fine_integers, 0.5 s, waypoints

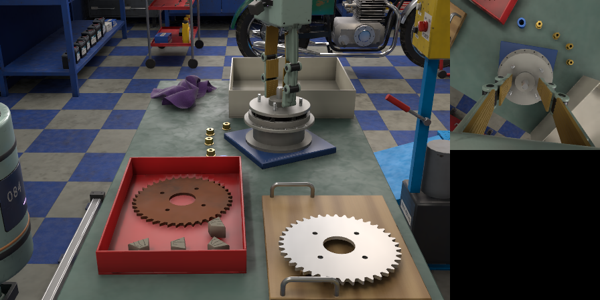R 712 215 139, 0 0 -100, -48 88 0, 66. Camera 635 -1069 561, -4 91 -41, 100 4 -1
71174,21470,13883,-7709,30442,-28,6649

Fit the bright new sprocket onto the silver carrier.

72455,13220,18369,-6879,30472,2470,2645
